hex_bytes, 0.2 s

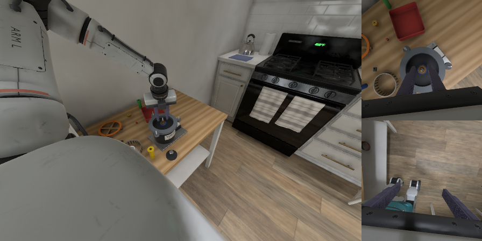R 315 206 -55, 0 100 0, 71 0 -71, 128. L -96 409 480, -7 96 27, 96 0 27, 36. Base. Head 45 42. Camera 561, 0 67 74, 100 0 0

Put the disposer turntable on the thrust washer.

80080080080080080000087B7B36528048007E3B8A800800800800800
